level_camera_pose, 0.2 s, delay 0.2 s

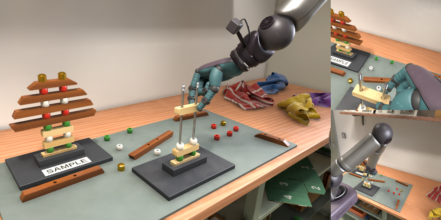R 86 210 645, -36 89 -29, -62 0 79, 5, tips 17 32 124, 17 61 126, 7 45 63, -10 43 56, -22 42 51. Base. Camera 394, 1 33 94, 100 -4 0
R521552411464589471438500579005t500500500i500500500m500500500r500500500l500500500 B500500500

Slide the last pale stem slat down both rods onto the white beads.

R522571411464589472438500579000t502515495i502484495l501499501
